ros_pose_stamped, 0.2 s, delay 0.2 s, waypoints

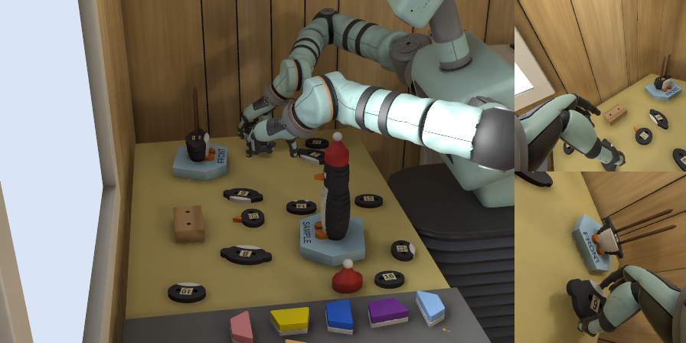R 520 -276 48, 0 -34 -94, 100 1 0, 37, tips 13 4 104, 13 71 105, 5 36 55. L 521 200 222, -6 -50 -86, -99 12 0, 47, tips 13 1 105, 13 -80 106, 5 -37 62. Base. Camera 625 1424 805, -6 -89 -45, -100 8 -2
right_pose: {position: {x: 0.5204, y: -0.2756, z: 0.0482}, orientation: {x: 0.694, y: 0.699, z: -0.123, w: 0.123}}
right_gripper: {position: 0.0372}
right_thumb: {thumb_x: 0.0131, thumb_y: 0.0040, thumb_z: 0.1043}
right_index: {index_x: 0.0131, index_y: 0.0712, index_z: 0.1052}
right_middle: {middle_x: 0.0054, middle_y: 0.0364, middle_z: 0.0551}
left_pose: {position: {x: 0.5208, y: 0.1999, z: 0.2218}, orientation: {x: 0.639, y: -0.724, z: 0.172, w: 0.195}}
left_gripper: {position: 0.0469}
left_thumb: {thumb_x: 0.0126, thumb_y: 0.0012, thumb_z: 0.1049}
left_index: {index_x: 0.0126, index_y: -0.0801, index_z: 0.1055}
left_middle: {middle_x: 0.0052, middle_y: -0.0366, middle_z: 0.0623}
base: {forward: 0.0000, left: 0.0000, turn_left: 0.000}

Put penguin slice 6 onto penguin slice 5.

right_pose: {position: {x: 0.5369, y: -0.2568, z: 0.0632}, orientation: {x: 0.512, y: 0.842, z: -0.092, w: 0.147}}
right_gripper: {position: 0.0227}
right_thumb: {thumb_x: 0.0137, thumb_y: 0.0165, thumb_z: 0.1045}
right_index: {index_x: 0.0139, index_y: 0.0595, index_z: 0.1043}
right_middle: {middle_x: 0.0054, middle_y: 0.0374, middle_z: 0.0527}
left_pose: {position: {x: 0.5208, y: 0.2000, z: 0.2215}, orientation: {x: 0.640, y: -0.724, z: 0.170, w: 0.195}}
left_gripper: {position: 0.0466}
left_thumb: {thumb_x: 0.0126, thumb_y: 0.0003, thumb_z: 0.1049}
left_index: {index_x: 0.0127, index_y: -0.0794, index_z: 0.1055}
left_middle: {middle_x: 0.0052, middle_y: -0.0363, middle_z: 0.0618}
base: {forward: 0.0002, left: -0.0005, turn_left: 0.000}
